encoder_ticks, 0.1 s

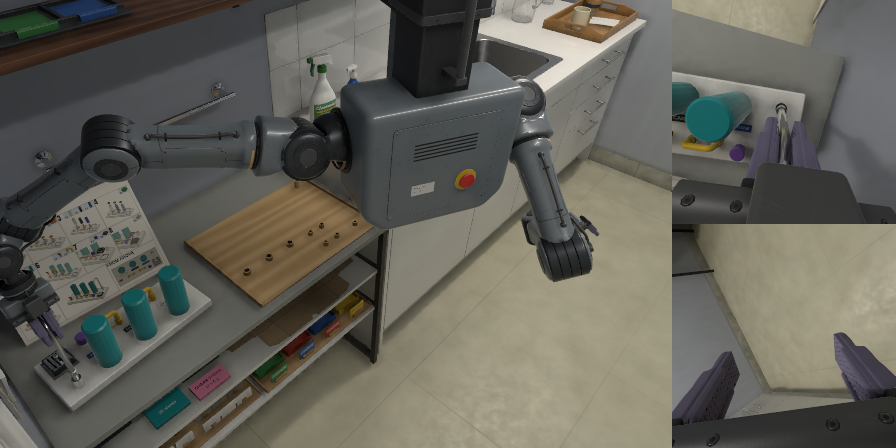R joints -55 -3 29 118 34 -48 -47, 18 -593 66, -4 -71 -70, -2 70 -71, 94. L joints -12 105 -60 58 -47 48 -87, 61 813 213, -24 -15 -96, -50 87 -1, 15. Torso joints 508. Base. Camera -799 480 1118, 71 -26 -65, -35 -94 0
1419,2011,2379,3391,2436,1504,1518,94,1910,3243,1368,2712,1510,2597,1061,15,508,0,0,2048

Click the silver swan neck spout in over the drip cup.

1419,2011,2379,3391,2436,1505,1518,94,1891,3225,1388,2699,1513,2589,1062,0,508,0,0,2048
